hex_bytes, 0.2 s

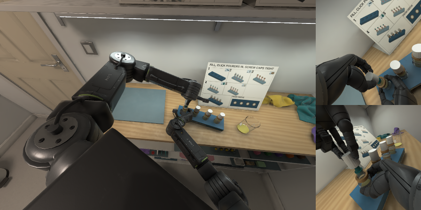R 181 573 400, 2 45 89, 100 0 -2, 29, tips 12 17 104, 20 58 105, 5 59 105, -9 36 47, -18 35 43. L 181 490 406, 0 100 -1, -31 -1 -95, 19, tips 13 -21 104, 20 -51 105, 6 -54 105, -9 -36 47, -18 -35 43. Base. Head 36 52. Camera 1481, 0 79 61, 100 0 0

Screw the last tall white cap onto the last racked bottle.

800800800800800800D378008008008008008008008008008008008008008008007FC7FC83D7FC80381CF3F800800800800800800800800800800800800800800800800800800800800
